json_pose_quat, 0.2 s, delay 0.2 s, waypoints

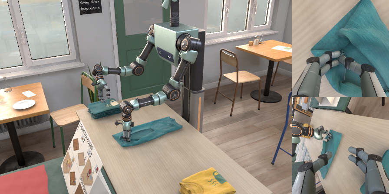R 558 -100 196, 1 73 -69, 47 -61 -64, 40, tips 0 -29 146, 12 28 147, -12 28 147. L 515 204 19, 1 1 -100, -61 -79 -1, 0, tips 0 5 139, 12 -8 142, -12 -8 143. Base. Camera 997 1612 1035, -36 -82 -43, -91 42 -4
{"right": {"position": [0.558, -0.100, 0.196], "rotation": [0.381, -0.892, -0.222, -0.102], "gripper": 0.040, "thumb": [0.000, -0.029, 0.146], "index": [0.012, 0.028, 0.147], "middle": [-0.012, 0.028, 0.147]}, "left": {"position": [0.515, 0.204, 0.019], "rotation": [0.007, -0.946, 0.325, -0.003], "gripper": 0.000, "thumb": [0.000, 0.005, 0.139], "index": [0.012, -0.008, 0.142], "middle": [-0.012, -0.008, 0.143]}, "base": [0.000, 0.000, 0.000]}

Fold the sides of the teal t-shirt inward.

{"right": {"rotation": [0.385, -0.890, -0.221, -0.101]}, "left": {"position": [0.517, 0.208, 0.019], "rotation": [0.004, -0.944, 0.330, -0.010], "thumb": [0.000, -0.003, 0.137], "index": [0.012, 0.000, 0.140], "middle": [-0.012, 0.000, 0.140]}}
